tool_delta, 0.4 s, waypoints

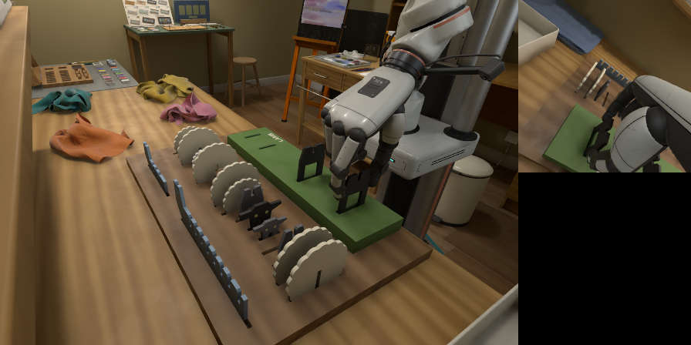R 180 302 464, 1 100 -1, -86 0 -52, 37, tips 21 26 177, 21 106 178, 9 64 89, -14 61 80, -31 60 72. Camera 405, 1 52 85, 100 -3 0

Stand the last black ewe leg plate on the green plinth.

R500500501500500500505t500496500i500503500m500500500r500500500l501500500
